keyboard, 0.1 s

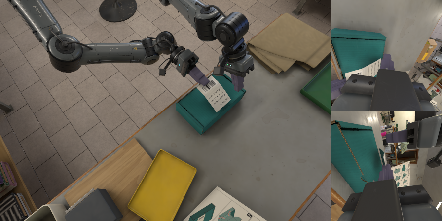R 100 603 375, 64 17 -75, 11 -99 -13, 0. L 214 594 349, 29 90 -34, 58 -44 -68, 0. Base. Camera 722, -6 91 41, 100 6 0

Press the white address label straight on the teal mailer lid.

R> x1
